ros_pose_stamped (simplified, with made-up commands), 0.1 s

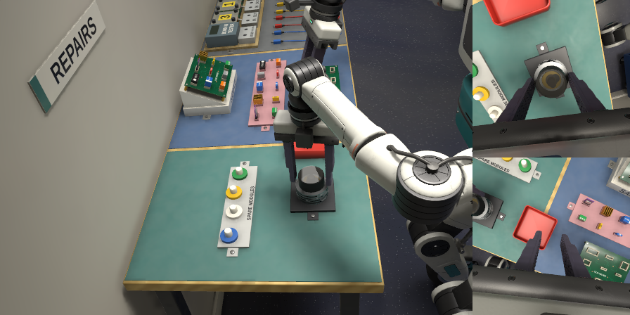R 475 -170 163, 29 4 -96, 16 -99 0, 38. L 495 59 64, 0 0 -100, -96 29 0, 68. Camera 543 769 773, 11 -74 -66, -99 -1 -16
right_pose: {position: {x: 0.4747, y: -0.1696, z: 0.1632}, orientation: {x: -0.986, y: -0.081, z: -0.148, w: 0.010}}
right_gripper: {position: 0.0380}
left_pose: {position: {x: 0.4946, y: 0.0593, z: 0.0637}, orientation: {x: -0.596, y: 0.803, z: 0.000, w: 0.001}}
left_gripper: {position: 0.0678}

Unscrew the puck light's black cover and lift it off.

right_pose: {position: {x: 0.4747, y: -0.1696, z: 0.1633}, orientation: {x: -0.986, y: -0.081, z: -0.148, w: 0.010}}
left_pose: {position: {x: 0.4946, y: 0.0593, z: 0.0625}, orientation: {x: -0.397, y: 0.918, z: 0.000, w: 0.001}}
